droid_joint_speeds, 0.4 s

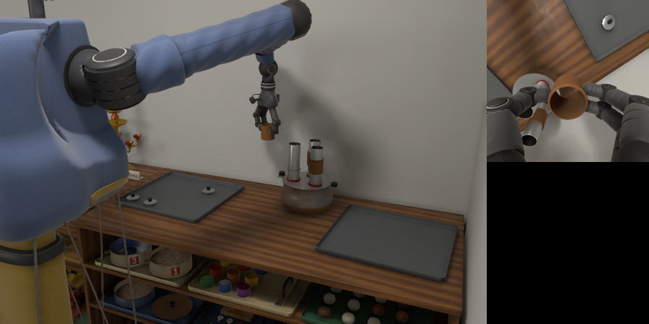R joints 108 33 -119 82 -72 17 86, 900 -287 307, 1 0 -100, 61 79 1, 48, tips 0 -37 162, 15 33 160, -15 33 160. Torso joints 815. Base. Camera -838 -1066 823, 84 43 -32, 46 -89 -1

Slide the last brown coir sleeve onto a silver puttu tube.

[0.11, 0.24, -0.06, -0.07, -0.10, 0.05, 0.00, 0.78, 0.000, 0.000, 0.000, 0.000, 0.000, 0.000, 0.000, 0.000, 0.000, -0.004, 0.000, 0.000, 0.000]
